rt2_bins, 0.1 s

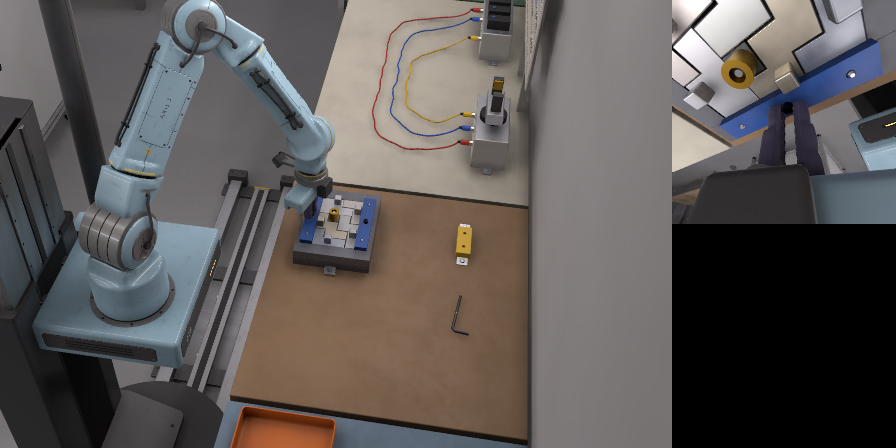R 374 258 914, 0 0 -100, -34 -94 0, 9. Base. Camera 611 -1035 2163, -10 71 -70, 99 16 2

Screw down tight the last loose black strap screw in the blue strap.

0 129 128 128 128 128 82 255 128 128 128
